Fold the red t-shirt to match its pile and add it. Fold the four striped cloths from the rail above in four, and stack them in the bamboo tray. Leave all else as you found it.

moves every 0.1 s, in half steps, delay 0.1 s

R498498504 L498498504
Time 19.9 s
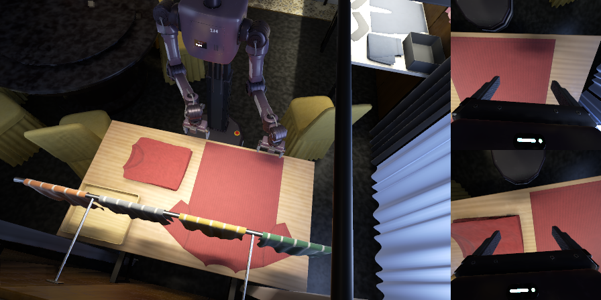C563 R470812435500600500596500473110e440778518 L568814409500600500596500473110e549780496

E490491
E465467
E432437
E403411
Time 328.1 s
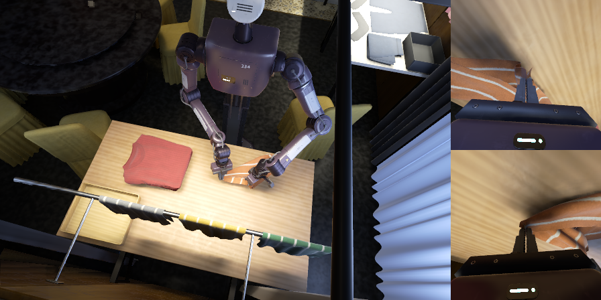C563 R504849386500595469593512535003e460779479 L545845379482598497423484438002e616754421

R494462501488472511500 L502462502489492504500
R494462501488472511500 L504464499489492504500
R494462501490472510500 L502464500489492506500
R494460501490472510500 L500462498487492507500
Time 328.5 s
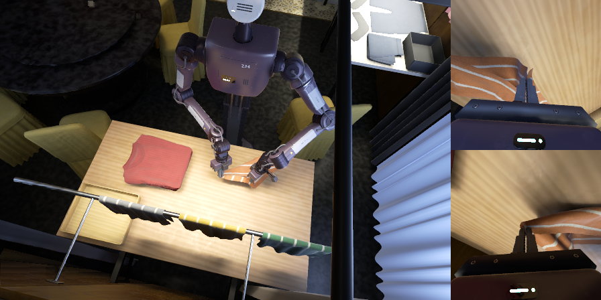C563 R503841386500592461581523553003e451778479 L546837379479597487428476435002e623750425

R494460501490472512500 L500462498487492505500
R494460501490472512500 L502460498489492504500
R493460497488474513500 L500460498489492506500
R491460498488474513500 L498462498489492506500
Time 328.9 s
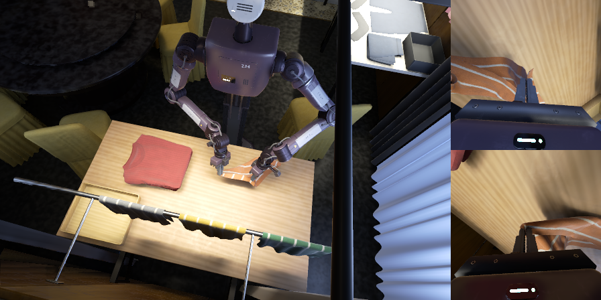C563 R502832386500589454566534567003e442776477 L546828378476594477433467433002e628746428

R489460498489474515500 L499462494489492506500
R492458500489474516500 L499460494489492506500
R491458498489476516500 L497460496489492506500
R489458496491476516500 L495458495487492507500
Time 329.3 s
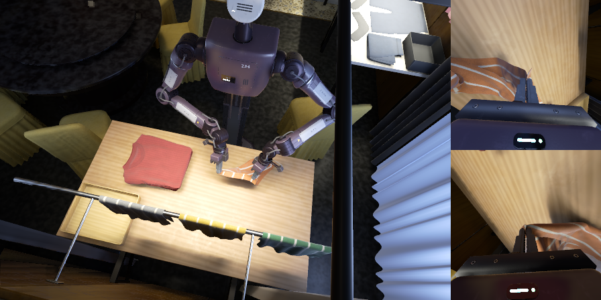C563 R501823385500584446546547575003e432771473 L546820376473591468439458433002e633742430

R489458496489476516500 L494458493487492507500
R489458496489476516500 L495460495489492506500
R489456494489476517500 L494460493489492506500
R489456494489476518500 L494458493489492506500
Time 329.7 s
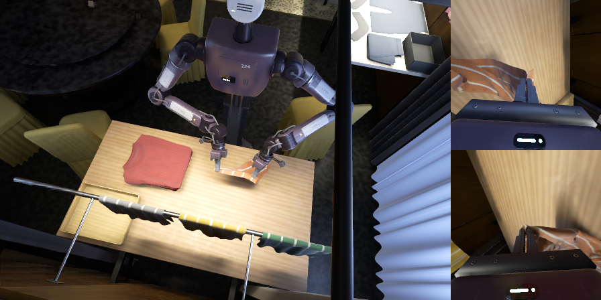C563 R499813384501580440525558577003e424766467 L545811375471586458446449433002e636738432

R487458495490478520500 L494456491487492507500
R486458493490480520500 L492456489487492507500
R486456493489480518500 L492458491489492506500
R484456493490478520500 L494458489489492506500
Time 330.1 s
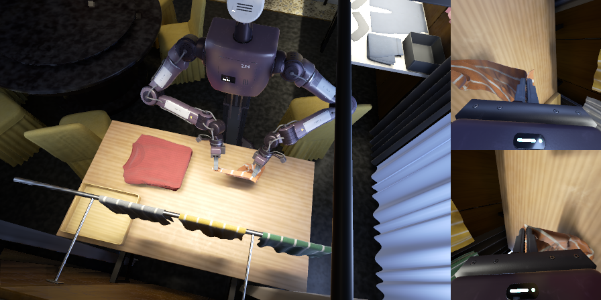C563 R496804381500575433502567575003e418759461 L543801372469580449453440435002e638735434

R484456491490478522500 L492458489489492506500
R484454491488480521500 L492456489489492506500
R484454491488482521500 L491456487487492507500e503490495
R484456489490482522500 L489456488487492507500
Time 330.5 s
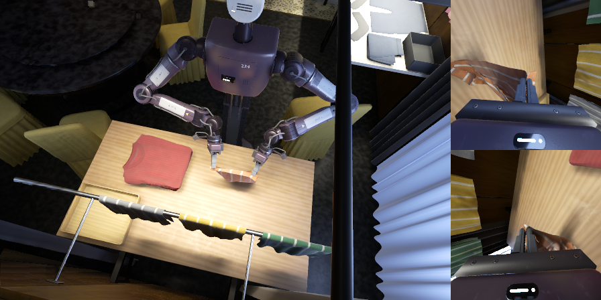C563 R493794379500568427479571567003e412751457 L541792369468574441460433438002e639733434

R484456489491482524500 L489456486489492508500
R482454489489482525500 L487456486489492508500
R482454489488484523500 L487456486487492509500
R484454489490484522500 L487456486487492509500
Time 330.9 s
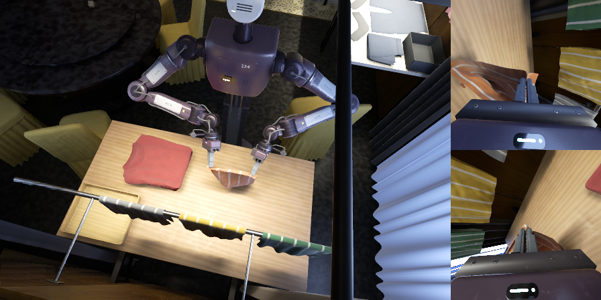C563 R490784376499562422457570557003e408743454 L539783366467567433468426441002e639732433

R483454487491484524500 L487454486489492508500
R481454487491484524500 L487454486489492506500
R481454487491486524500 L485454485489492508500
R481454487489486527500 L485454485487492509500
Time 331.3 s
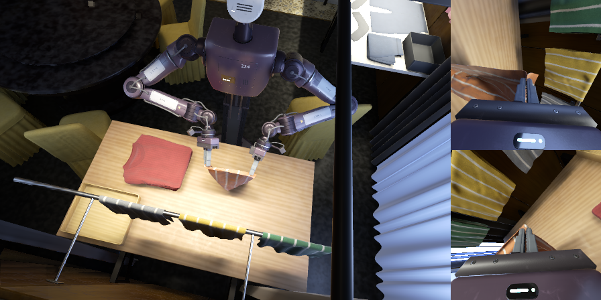C563 R486773372498556417438564545003e404738454 L536773362468559426476419446002e638733432

R481452486489488527500 L487454484487492509500
R481454486491488526500 L487454484489494508500
R481454487491488526500 L487454484489494508500
R481452487493488526500 L485454485489494508500
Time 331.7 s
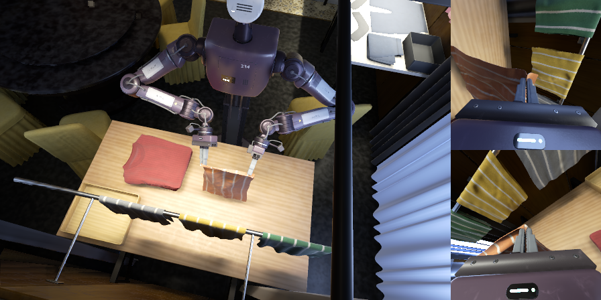C563 R482763369496549413422553533003e402734454 L532763358467550420485414452002e636736430

R483452485495488526500 L485456485495494507500
R483458487499488525500e528562519 L485458485499496504500
R486472493501492516500e527552511 L492472489500498502500
R491490498501498506500e513522503
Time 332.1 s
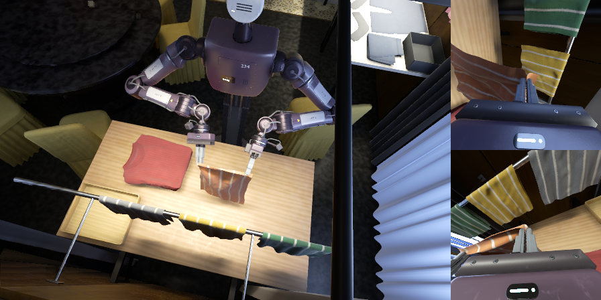C563 R479754365496546412410538524003e405742458 L529754355468546417490412454002e631742427

Re502504498
hold
hold
hold
